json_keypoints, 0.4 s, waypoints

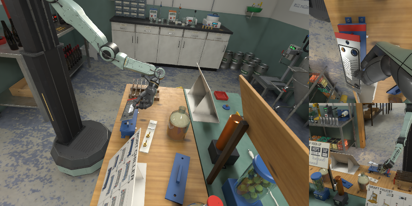R 601 -123 136, -39 -91 -12, 14 7 -99, 0, tips 25 50 148, 22 65 150, 8 54 75, -14 52 67. Base. Camera 870 -845 757, -16 78 -61, 96 27 9
{"arm": {"points": [647.9, -13.8, 150.2, 599.9, -124.1, 145.5, 602.8, -122.7, 125.8], "thumb": [25.4, 49.6, 147.6], "index": [22.1, 65.2, 149.5], "middle": [8.3, 54.0, 75.3], "ring": [-13.6, 52.2, 67.2]}, "base": [0.0, 0.0, 0.000]}

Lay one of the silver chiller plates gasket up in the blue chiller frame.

{"arm": {"points": [652.0, -11.8, 151.8, 603.9, -122.1, 147.5, 606.3, -120.6, 127.7], "thumb": [28.4, 79.6, 133.6], "index": [27.2, 39.8, 137.4], "middle": [8.2, 53.6, 76.0], "ring": [-13.6, 52.3, 67.2]}}
